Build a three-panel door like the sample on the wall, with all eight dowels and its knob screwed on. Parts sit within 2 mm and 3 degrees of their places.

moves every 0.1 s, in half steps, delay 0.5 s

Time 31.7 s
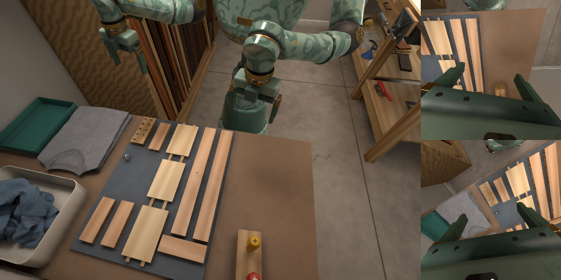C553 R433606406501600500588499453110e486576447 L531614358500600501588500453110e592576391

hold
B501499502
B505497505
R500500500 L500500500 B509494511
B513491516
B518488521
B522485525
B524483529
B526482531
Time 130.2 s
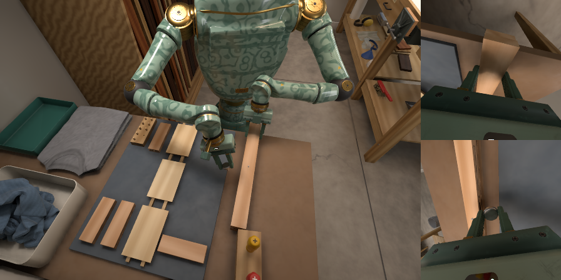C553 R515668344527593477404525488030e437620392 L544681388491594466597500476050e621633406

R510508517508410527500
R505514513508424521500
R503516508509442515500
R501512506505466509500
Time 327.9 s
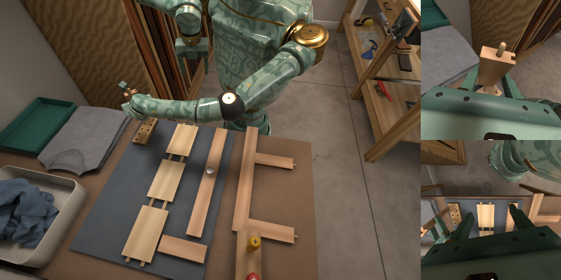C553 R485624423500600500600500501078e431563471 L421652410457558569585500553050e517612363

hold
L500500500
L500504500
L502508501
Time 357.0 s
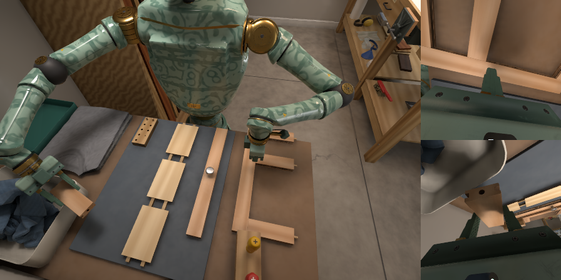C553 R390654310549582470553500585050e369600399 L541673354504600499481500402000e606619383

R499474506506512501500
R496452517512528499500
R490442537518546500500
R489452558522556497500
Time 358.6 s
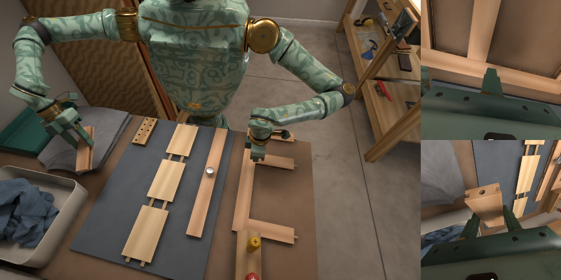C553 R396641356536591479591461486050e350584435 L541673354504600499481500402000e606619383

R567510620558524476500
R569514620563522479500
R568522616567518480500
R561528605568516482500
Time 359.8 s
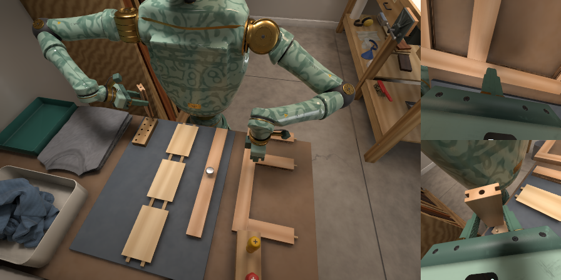C553 R429653418569558543553500415050e349592445 L541673354504600499481500402000e606619383

hold
R492502494
R485502487501500498500
R479504482
R480504484
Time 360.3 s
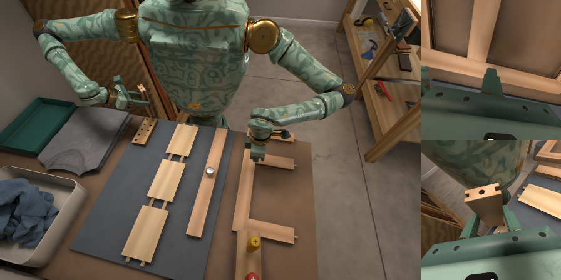C553 R429653418569558543553500415050e349592445 L541673354504600499481500402000e606619383

R485506487
R490506492
R495504497
hold
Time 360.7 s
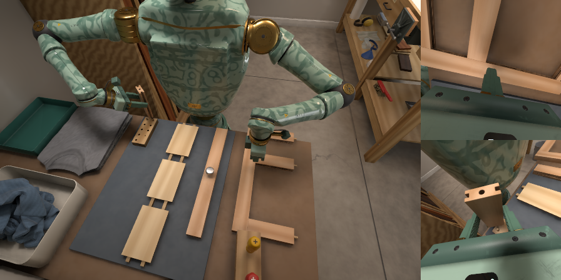C553 R427654416570556544553500415050e349593445 L541673354504600499481500402000e606619383

R500500500
hold
hold
R500502500
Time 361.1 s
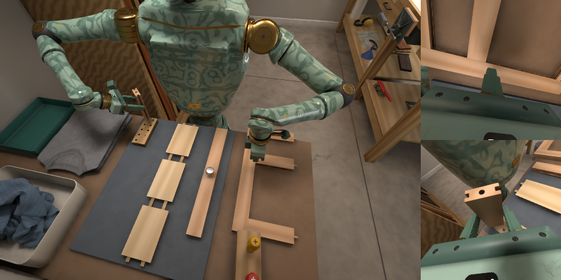C553 R424655414570556544553500415050e349593444 L541673354504600499481500402000e606619383

R500508502
R500510502
R500510500
R500510500
R500512500
R500514502
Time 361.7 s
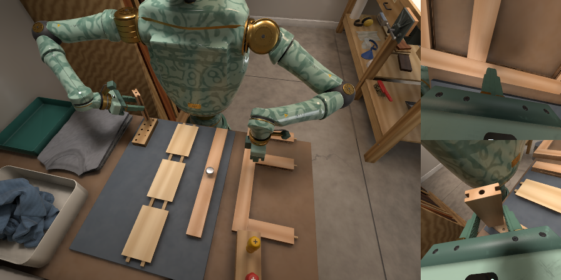C553 R424656413570557544553500415050e349593443 L541673354504600499481500402000e606619383

R500516502
R500518502
R500498500500500500500
R498494500
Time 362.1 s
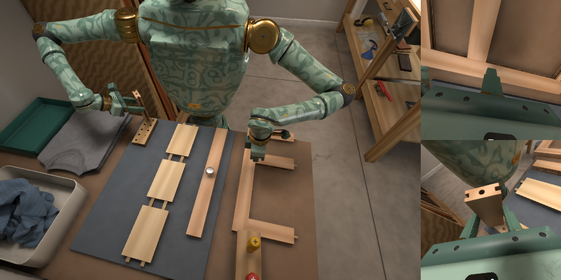C553 R424657413570556544553500415050e349593442 L541673354504600499481500402000e606619383

hold
hold
hold
hold
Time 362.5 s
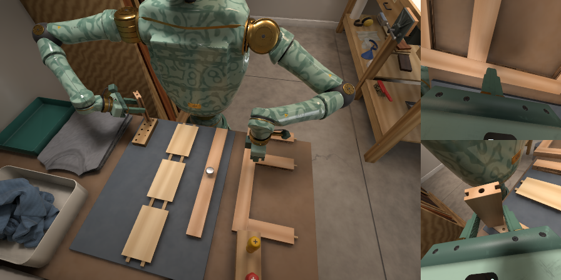C553 R424659414571555544553500415050e349594442 L541673354504600499481500402000e606619383

R500488500499500502500 L472494492491504504540
R500476502499500504500 L439484483479508509540
R499466502 L409474464463516517540
R498460500496498501500 L395464444450524522539
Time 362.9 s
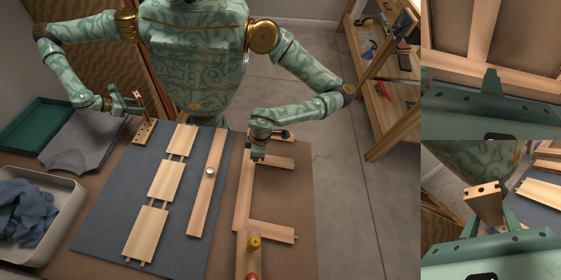C553 R424658414570556544553500415050e349594442 L541673354504600499481500402000e606619383

R499454494478486495500 L390452433440530524500
R499454488458472489500 L390442431436534523500
R497466478442456487500 L393434437431538522500
R493482469433446485500 L399426443431542520500
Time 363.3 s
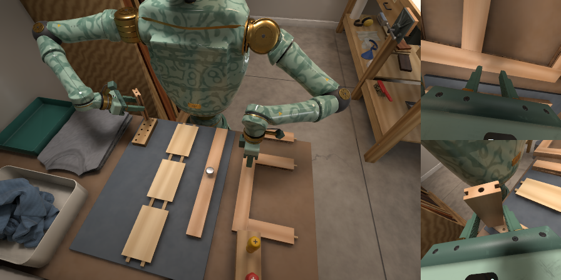C553 R424654414569557544553501415050e349592445 L530671350497599484476484404048e601625380

R491494463429440486500 L401418453428544517500
R491502459429438486500 L403412463426544515500
R492508457431436485500 L405408479423546512500
R492512457435434484500 L410406492422548510500
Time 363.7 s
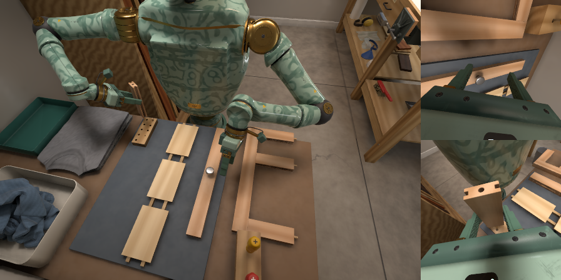C553 R424645411565565539567476430050e349590447 L507660336474581447461441429078e590635377

R492516459435432484500e502496481 L414406508417550507500
R492516459435432486500e501500487 L417408521415550505500
R494518458437430486500e501506485 L421412539414548501500
R495520460439428485500 L426418554412548500500
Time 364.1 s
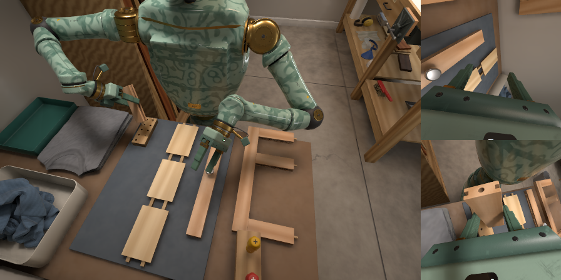C553 R422645404557575532582447478050e349590445 L489645328450549428455415474078e586638376

R495522462439428483500 L431428567411548498500
R495520462439428483500 L440438576409546497500
R498522464439428483500 L446450584408544495500
R497522462441432485500 L453466589408544493500
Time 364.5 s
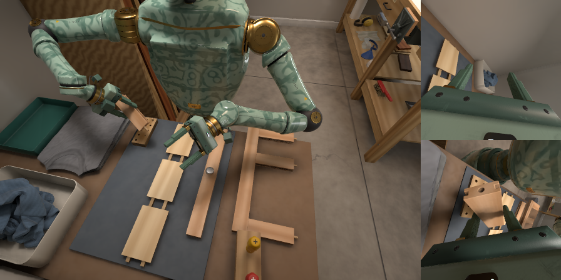C553 R420649394552583521566445552050e349590440 L469623331422500438462421548078e583637372

R496518464452444489500 L460480591407542491500
R497512468466460494500 L467492590407540491500e451518493
R498506482481478496500 L473502588406538493500e456494477
L479514585406538493500
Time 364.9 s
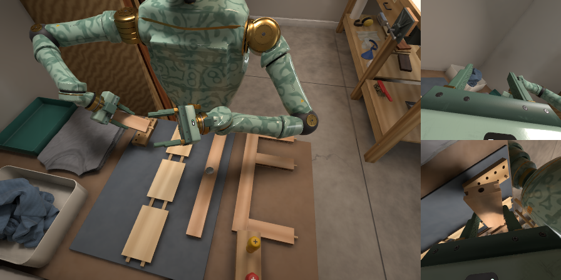C553 R420654385554584512520474594050e350594437 L456609346407473476485469594078e578638369

R500498500 L484526582406538493500
L488534573404536492500
L494542561404536492500
L496546552404536494500
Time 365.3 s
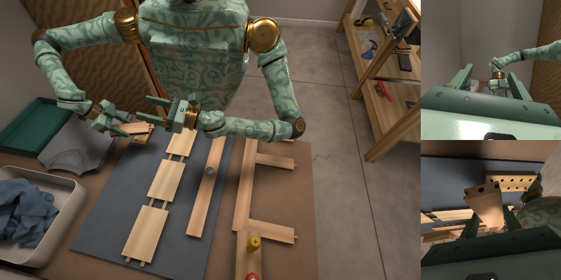C553 R419657379556583507488499599050e350596435 L448607365405478522513535593078e568641367

R500498502 L497550540406534493500
L497552530406532493500
L496552517404534494500
L496550507404534494500
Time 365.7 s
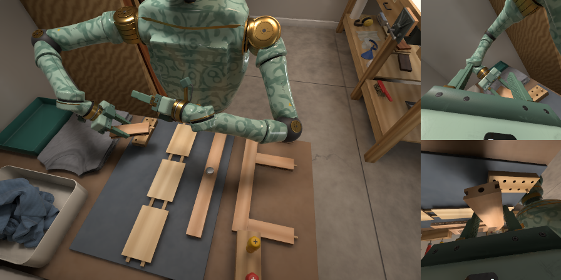C553 R419657379556583507488500599050e350596435 L445613380414509551535583544078e561630357

L493546497406532495500
L491544490406532495500
L485542481406532495500
L480540474406532495500
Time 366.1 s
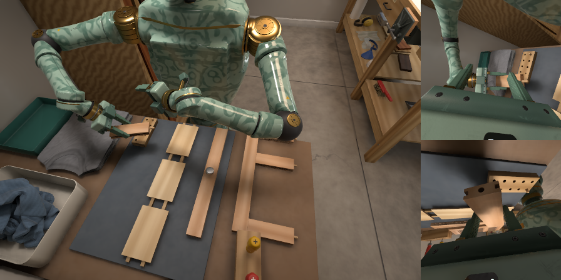C553 R419657379556583507488499599050e350596435 L444624387429548551540588472078e553613348

L467542475417528497500
L456546479434524497500
L454548488460514497500
L460544497
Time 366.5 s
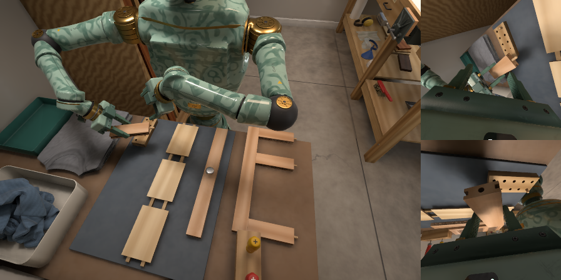C553 R419657379556583507488499599050e350596435 L442634385440577523527546416078e542594344

L476528502
hold
hold
hold
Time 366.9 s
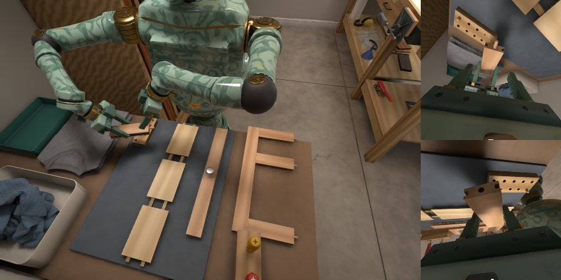C553 R419657379556583507488499599050e350596435 L434644380443582494511501401078e526583346

hold
L500500502
hold
hold
L490512502
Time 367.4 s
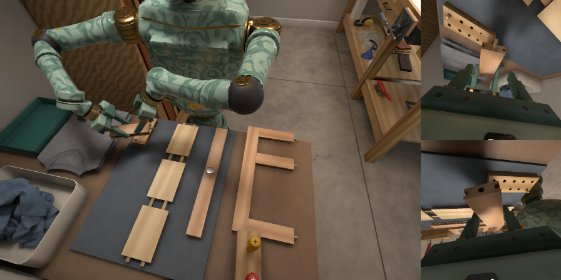C553 R419657379556583507488500599050e350596435 L431648380443582494512500401078e522586347

L481526505
L476534503500502502500
L478532501
L480530501
L481526498
L488516501
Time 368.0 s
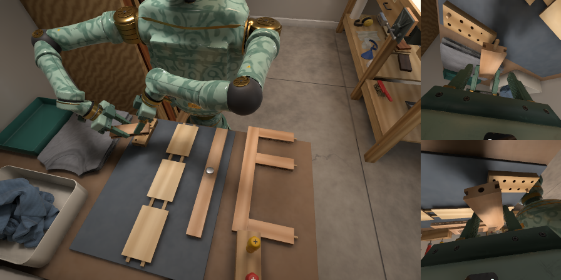C553 R419657379556583507488499599050e350596435 L429650380443582494512500401078e520588347

hold
hold
hold
L500500500500500500460
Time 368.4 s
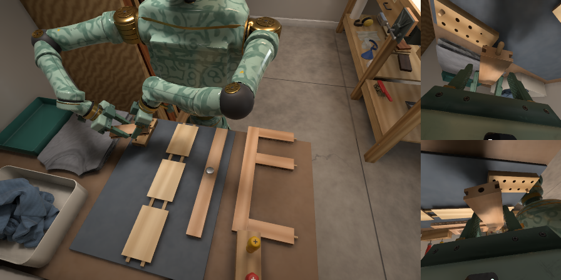C553 R419657379556583507488499599050e350596435 L424657380443582494511501401078e517593349

L500500500500500500460
L502498500500500500460
L502498501500500500490
L500498502500500500490
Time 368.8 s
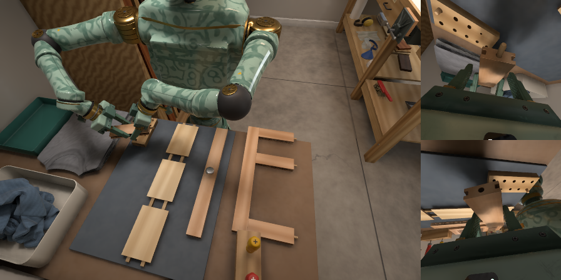C553 R419657379556583507488500599050e350596435 L424658380443582494511501401078e516593349

L500500502500500500490
hold
hold
hold
hold
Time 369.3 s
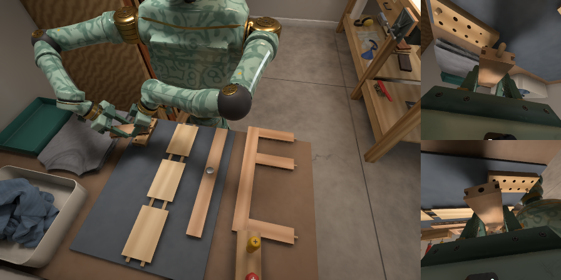C553 R419657379556583507488499599050e350596435 L424658380443582494511501401050e516593349

R500498500498500500528
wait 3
R494490501
R481470498
R471454499
